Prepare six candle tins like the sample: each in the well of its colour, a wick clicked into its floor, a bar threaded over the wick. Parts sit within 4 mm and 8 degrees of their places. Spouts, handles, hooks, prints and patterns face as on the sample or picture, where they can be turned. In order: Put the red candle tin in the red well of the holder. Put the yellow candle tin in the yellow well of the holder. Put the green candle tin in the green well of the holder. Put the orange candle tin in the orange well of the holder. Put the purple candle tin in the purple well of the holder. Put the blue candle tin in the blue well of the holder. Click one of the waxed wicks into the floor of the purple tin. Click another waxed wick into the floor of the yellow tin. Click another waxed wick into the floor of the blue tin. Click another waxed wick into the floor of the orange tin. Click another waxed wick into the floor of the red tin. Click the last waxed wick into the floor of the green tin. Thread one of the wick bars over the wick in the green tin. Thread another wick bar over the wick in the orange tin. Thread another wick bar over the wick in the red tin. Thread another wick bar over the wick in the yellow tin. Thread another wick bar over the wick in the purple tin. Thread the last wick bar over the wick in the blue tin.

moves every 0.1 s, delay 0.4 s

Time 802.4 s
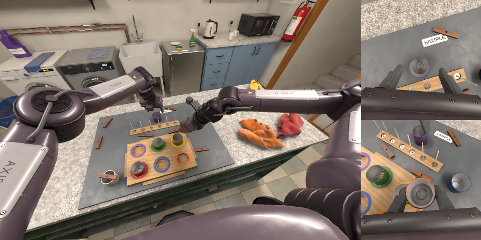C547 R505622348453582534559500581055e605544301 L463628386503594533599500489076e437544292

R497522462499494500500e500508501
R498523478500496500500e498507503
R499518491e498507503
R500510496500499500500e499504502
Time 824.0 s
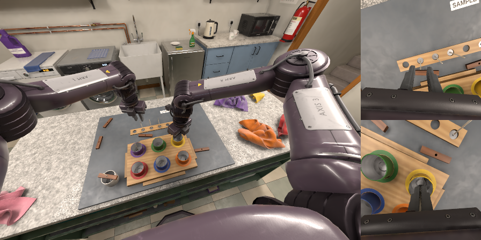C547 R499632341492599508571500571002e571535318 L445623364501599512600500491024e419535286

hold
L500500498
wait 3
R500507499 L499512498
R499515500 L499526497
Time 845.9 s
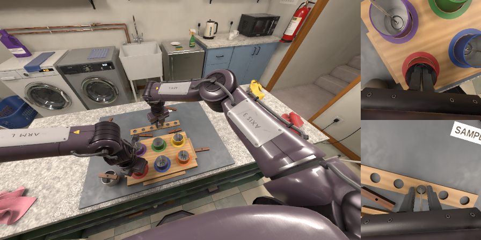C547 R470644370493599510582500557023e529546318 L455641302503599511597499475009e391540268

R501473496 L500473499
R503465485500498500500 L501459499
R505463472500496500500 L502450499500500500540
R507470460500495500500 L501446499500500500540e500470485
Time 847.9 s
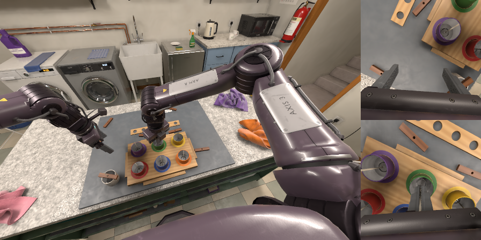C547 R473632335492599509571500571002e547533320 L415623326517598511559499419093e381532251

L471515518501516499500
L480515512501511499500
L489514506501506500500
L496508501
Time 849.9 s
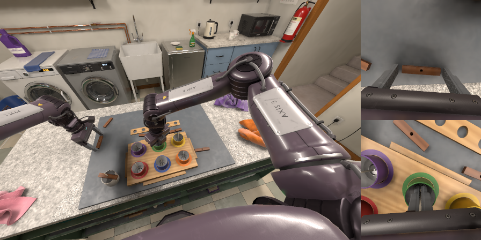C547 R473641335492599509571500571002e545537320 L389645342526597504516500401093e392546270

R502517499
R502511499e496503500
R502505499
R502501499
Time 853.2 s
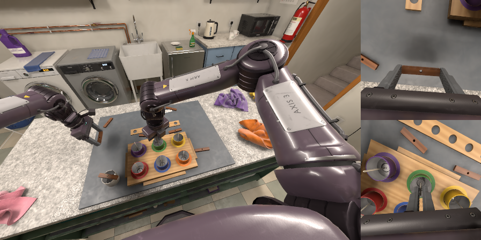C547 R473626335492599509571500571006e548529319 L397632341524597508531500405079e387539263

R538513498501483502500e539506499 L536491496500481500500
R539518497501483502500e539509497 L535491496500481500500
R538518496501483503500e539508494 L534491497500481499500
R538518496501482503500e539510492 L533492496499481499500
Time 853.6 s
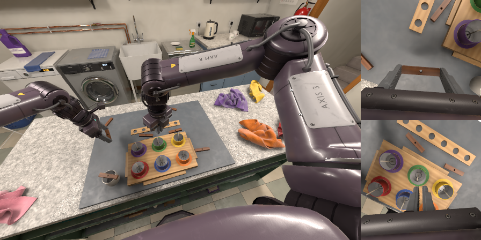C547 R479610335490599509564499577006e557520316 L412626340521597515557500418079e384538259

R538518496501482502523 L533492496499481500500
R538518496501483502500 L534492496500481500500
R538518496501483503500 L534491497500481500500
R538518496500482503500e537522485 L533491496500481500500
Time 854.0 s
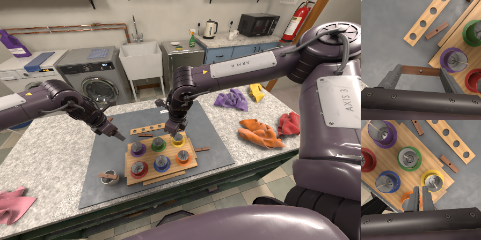C547 R495617333484598507541500591006e575523314 L427622339516596521578500438079e384538259

R538518496500482502500e536528484 L533491495500481500500
R536518496500483502500e530526484 L533492496500481500500e524491521
R531518496500485502500e523522485 L533493496500481500500e529483521
R521517498500490501500e513518491 L532493496500481500500e533478520
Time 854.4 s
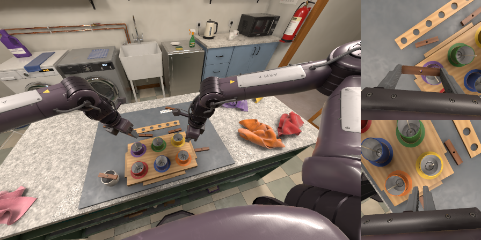C547 R512626332479598504515500599016e593529308 L441619338510597524593500463079e389537265

R511515498500495500500 L531495495500481500500e534483519
R503508498 L529500495500481500500e535486518
L526504495500483499500e534491516
R499499499 L519508496500488499500
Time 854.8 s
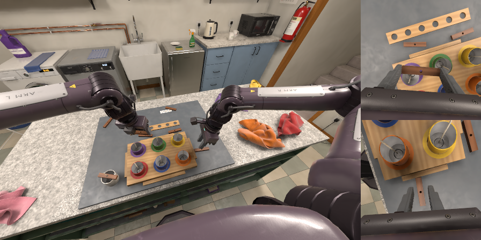C547 R527634330475597497489500599029e607540300 L456616336502597526600500492079e398532274

L511511497500493500500
R499499499 L504508498
hold
hold
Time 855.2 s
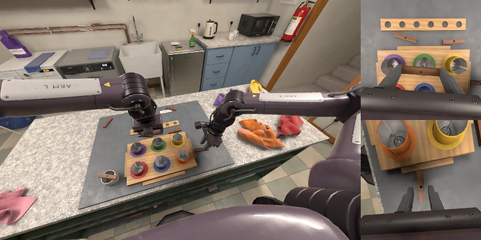C547 R530638330475597496485500599029e608543299 L469616335495597525598500520079e413526281

hold
hold
hold
R499499499 L498500499
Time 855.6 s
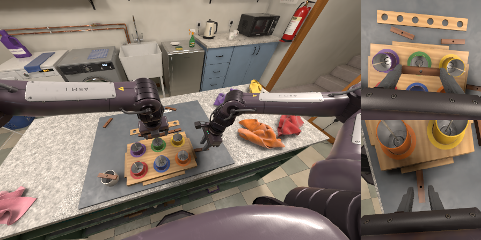C547 R530638330475597496485500599029e608543299 L473619334493597525597500526079e417527283

R498499499 L497500499
hold
L499499498
hold
hold
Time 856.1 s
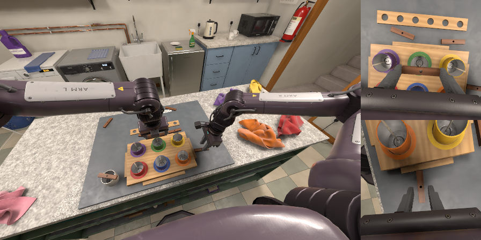C547 R530638330475597496485500599029e608543299 L472619334493597525597500526079e416527283

R499507498 L498501500
R498515498501499500500 L497503501
R498516498 L498506500
R499512498 L499508499
R500506498 L500513499
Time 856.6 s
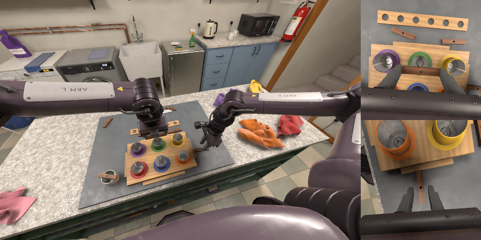C547 R530638330475597496485500599029e608543299 L472619334493597525597500526079e416527283

R500501499 L500517499
L499518498
L499518498
L499514499
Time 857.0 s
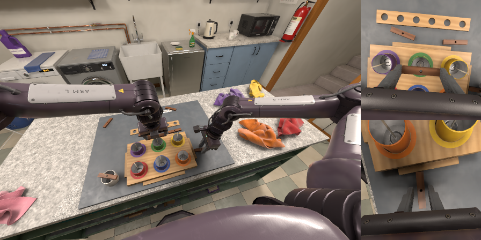C547 R530645330475597496484500599029e606545301 L472622335493597525597500526079e416529284

L500509499
hold
hold
hold
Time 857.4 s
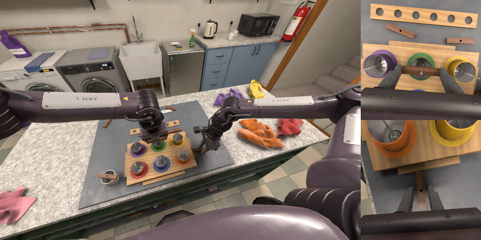C547 R530645330475597496484500599029e606545301 L472630335493597525597500526079e417533285

R499499499500500500471 L499501498500500500511
hold
hold
hold
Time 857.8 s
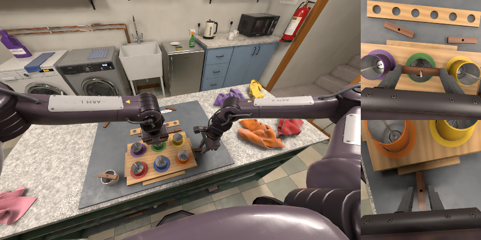C547 R530645330475597496484500599029e606545301 L472632335493597525597500526079e417535286

hold
hold
R500497499 L499496499500500500503
R500488499 L499486499
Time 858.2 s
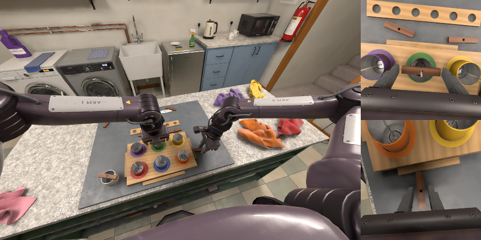C547 R529645330475597496484500599024e606545301 L472632335493597525597500526090e417535286

R499476498 L496476501501501500500
R499463498 L486475510503505500500
R497455497 L475481520505509501500
R489454492499498500500 L468500526507511501500e480499489
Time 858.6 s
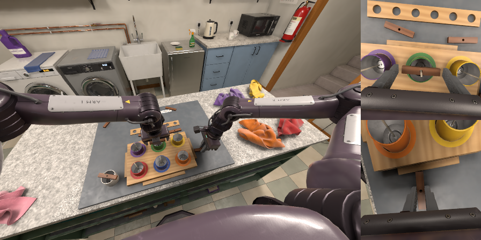C547 R530644330475597496484500599015e606545301 L472631335493597525597500526093e417535286

R480459488499497500500 L466519528508512501500e481509492
R469471483500496500500 L468528526508512500500e482516494
R461483478500496500500e474484519 L473528522507510500500
R460492476500496500500e470486521 L481523514505506500500
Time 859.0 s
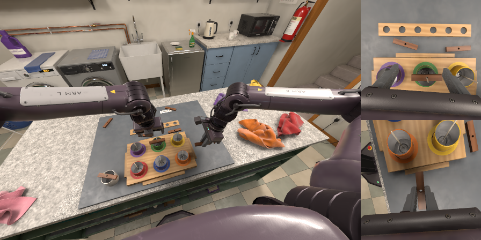C547 R528628330474597496484499599015e609541298 L464623342495595531599500516093e412530282

R464499478501495500500e471491520 L490516507503504500500
R475505484e478497515 L497508502
R487507490
R495505495500499501500
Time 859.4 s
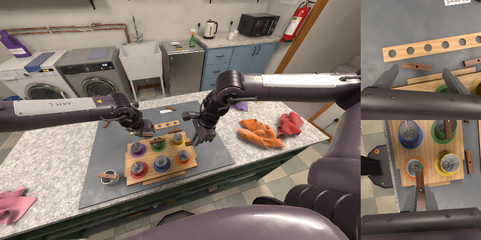C547 R515616322475597494478500598015e603534302 L452634352500591541600500500093e404535279

hold
L500499499
hold
L499501499
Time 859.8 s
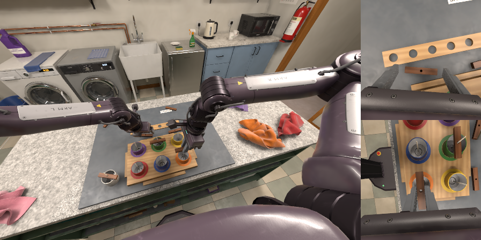C547 R505619316475597494474499597015e594532308 L450638354501591542600500498093e403537279

R499501500 L500507499
R499503500 L500514499
R499505499 L500516500
R499508499 L500513500500499500500
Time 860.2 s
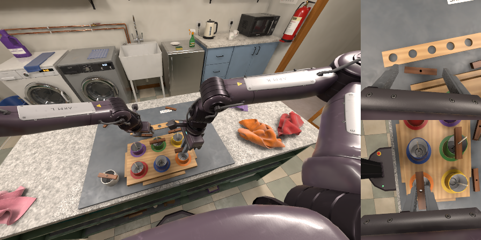C547 R505619316475597494474499597015e593532308 L450638354501591542600500498093e403537279

R500513499
R500517498 L500501498
R500519498
R500518499
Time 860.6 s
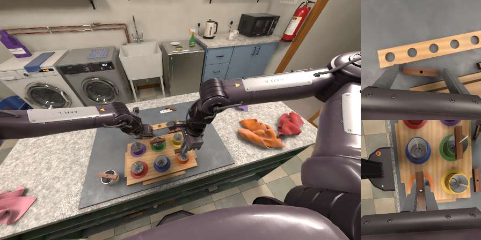C547 R505621316475597494474499597015e593533309 L450644354501591542600500498093e404541280

R500513499
R500508499
R499504499 L500499499
hold
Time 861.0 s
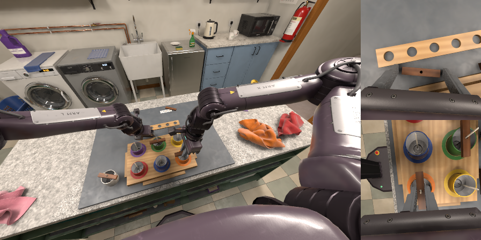C547 R505629316475597494474499596015e592536311 L450645354501591542600500499093e404542280

hold
hold
R500500499500500500511 L500499499500500500460
L500499499500500500460
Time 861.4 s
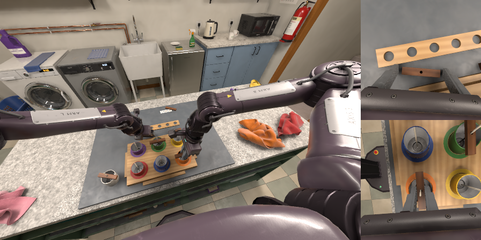C547 R505632316475597494474499596015e591538312 L450645354501591542600500499093e404542280

L500499499500500500460
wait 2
L500499499500500500460
L500499499500500500490
L500499499500500500490
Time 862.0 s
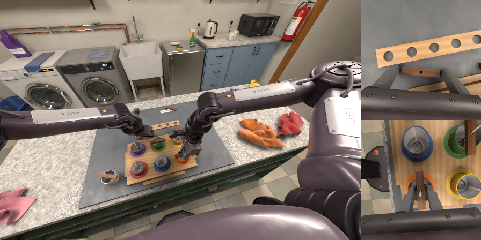C547 R505632316475597494474499596026e591538311 L450645354501591542600500499092e404542280

R500493499500500500503 L499493499500500500490
R500482499 L499482499
R499470498 L500470498
R500459498e503481493 L500459496
R499460507e500480494 L500455490500499500500
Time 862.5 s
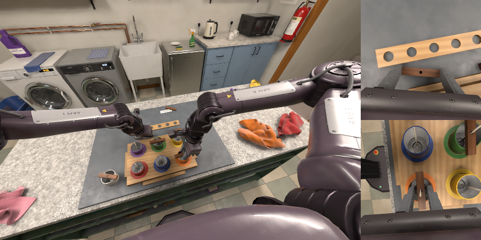C547 R505632316475597494474499596026e591538311 L451645354501591542600500499079e404542280

R496471521500499500500 L501458479500497500500
R494485534 L501468468500495500500
R493499543499498499500 L502478459499493500500e491484485
R492509546 L502487454499493500500e493487487
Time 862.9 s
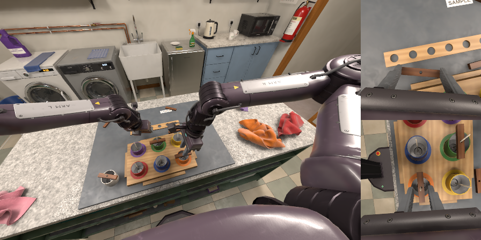C547 R505620316475597494474499597029e593533309 L450632354501591542600500499079e402535277

R492510547500498500500 L502493451500492500500e494491489
R493510546 L503497449500492500500
R493509546501499500500 L504498449500492500500
R494515542501498500500 L504500451499492500500
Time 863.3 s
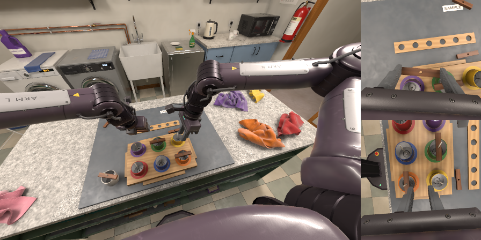C547 R503612331475597493472500596029e589529311 L451618341498591542600500506079e398526271

R494524536 L503502455499493500500
R496533524 L502505464500495500500e505496502
R498538510 L502508476500497501500
R501535500 L502507487499498500500
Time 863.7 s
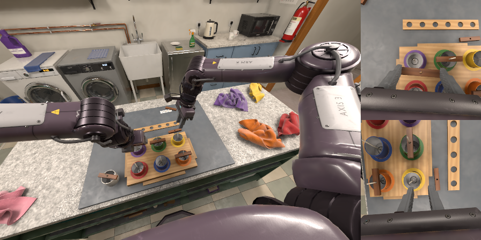C547 R499617352476597492470501595029e577531316 L452615319493590542598499518079e395523266

R501525498 L502503494499499500500
R500513499
R500504499
R500500498500500500500
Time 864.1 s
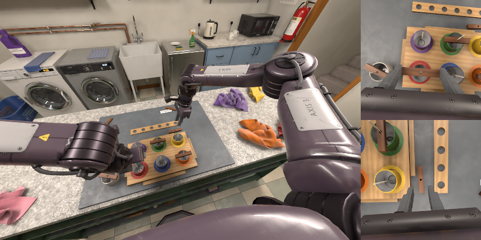C547 R498631363476597491468501595029e567538320 L453617304489590542597500525079e397521266

hold
hold
hold
hold
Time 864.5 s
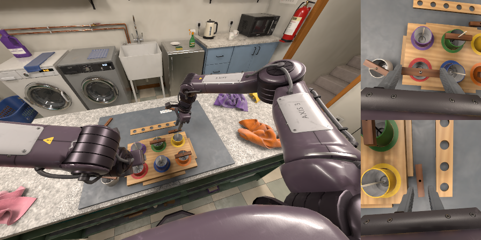C547 R498638363476597492468500595029e566541321 L454618303489591541596500526079e397521267

L501500499
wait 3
R502508499 L500501499
R502515499500499500500 L499503499
R502516499 L500505499
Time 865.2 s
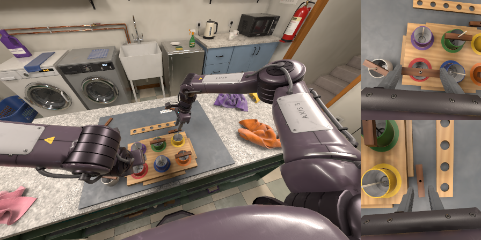C547 R498638363476597492468500595029e566542321 L454619303489591541596500526079e397522267

R501512500 L500507499
R501507499 L500513499
L500518499
L500519499
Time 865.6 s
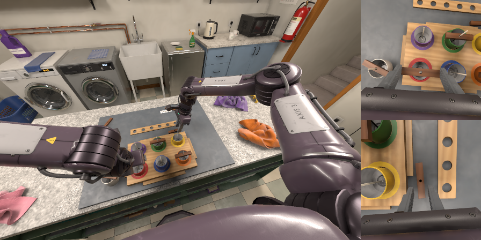C547 R498643363476597491468500595029e566543321 L453620303489591541597500526079e397522268

L500518498
L501513498
L501508499
L500504499
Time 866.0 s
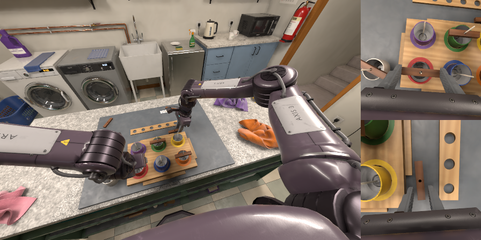C547 R498646363476597491467500595029e565545322 L453626303489591540596500526079e398526270

hold
hold
R500499499500500500471 L500500498500499500511
hold
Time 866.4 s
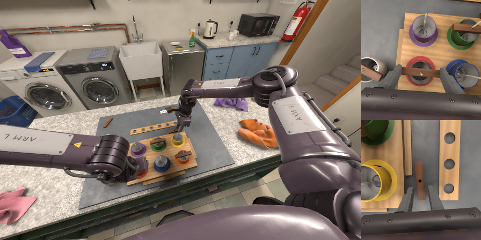C547 R498645363476597491467500595029e565545321 L454632303489591541597500526079e399530273

hold
hold
hold
hold
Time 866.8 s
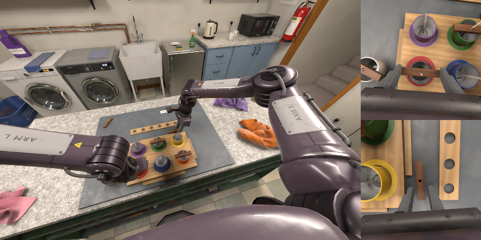C547 R498645363476597491467500595029e565545322 L454632303489591541596500527079e399530273

hold
hold
R500493499 L500494499500501500500
R500481499 L499483500
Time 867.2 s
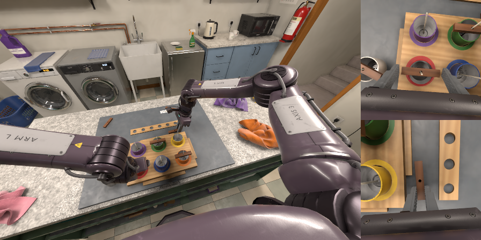C547 R498645363476597491467500595015e566545321 L454632303489591541596500527090e399530273

R500468497 L494473504499502500500e487484481
R501457494 L486467509497505499500e477484467
R503454486500501500500 L478469515495508498500
R505458475500502500500 L471476521493510499500
R508468467500503500500e524483489 L468485523492511499500
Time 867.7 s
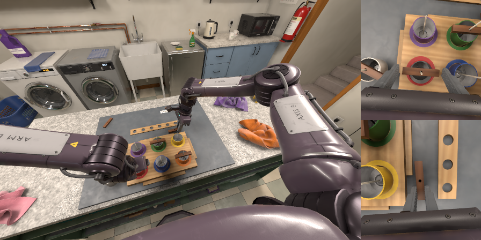C547 R498642363476597491467500595015e566543321 L453628303489591541597500526090e398528271

R510479463499504500500 L469493523493511499500
R509491466499503500500 L475499519495509500500
R506502477 L485504511496506500500
R503505488500501500500 L493506505498503500500
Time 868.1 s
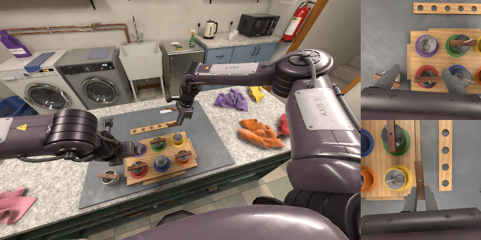C547 R500623358475597492469500595015e574534318 L444616310495594535599500515090e387524256

R502503495 L497503502
hold
hold
hold
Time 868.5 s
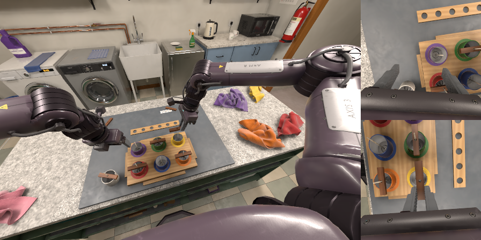C547 R503618344475597493473500596015e584532314 L433615319500597526600499502090e383527251

hold
hold
hold
hold
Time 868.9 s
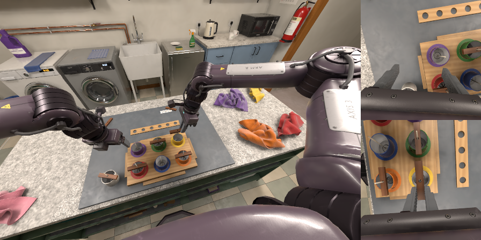C547 R503619343475597493474500597015e585532313 L432616319500597526600499501090e383527251

R501501499
R501503499
R501506499
R501508499500499500500
R500513499
R500517499500500500500
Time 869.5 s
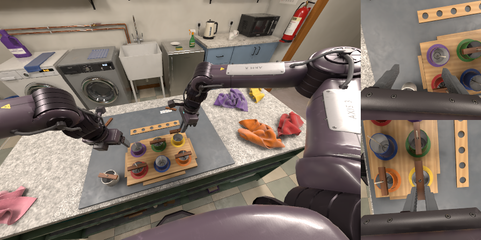C547 R503620343475597493474500597015e585532313 L432616319500597526600500501090e383527251

R500519499
R500517499
R501513499
R501508499
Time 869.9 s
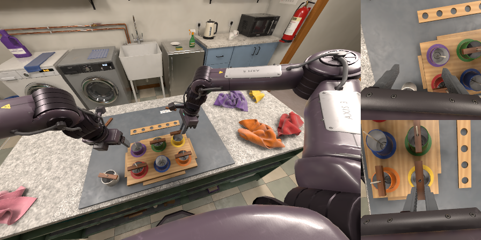C547 R504624343475597493473500596015e584534314 L432616319500597526600500501090e383527251

R500504499
R500501499
L500500499
hold
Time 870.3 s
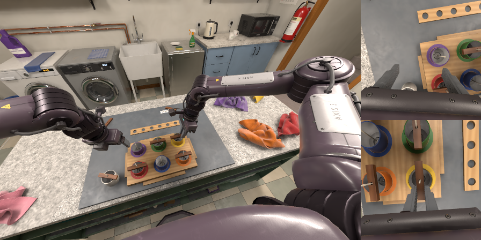C547 R504631343475597493473500596015e583537315 L433616319500597526600500501090e383527251

R500501499500500500511
hold
hold
hold
